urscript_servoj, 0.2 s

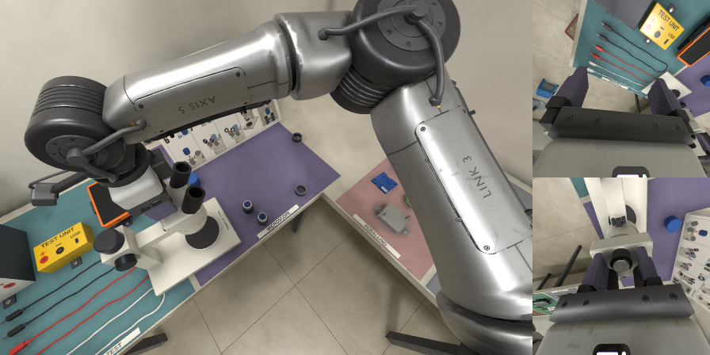R joints 114 6 -99 94 -66 83 -15, 445 77 248, 0 0 -100, 99 16 0, 46. L joints 104 73 -86 101 97 -106 63, 460 459 254, 0 0 -100, 56 -83 0, 94. Torso joints 223. Base. Camera 222 -28 576, 48 -22 -85, -42 -91 0
servoj([1.9977, 0.1032, -1.7309, 1.6361, -1.1506, 1.4454, -0.2590]) # right
rq_move(129) # right
servoj([1.8113, 1.2806, -1.5045, 1.7692, 1.7007, -1.8488, 1.1058]) # left
rq_move(0) # left
set_torso([0.223])
set_base([0.000, 0.000, 0.0000])

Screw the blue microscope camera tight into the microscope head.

servoj([2.0201, 0.0994, -1.7073, 1.6016, -1.1253, 1.4822, -0.2790]) # right
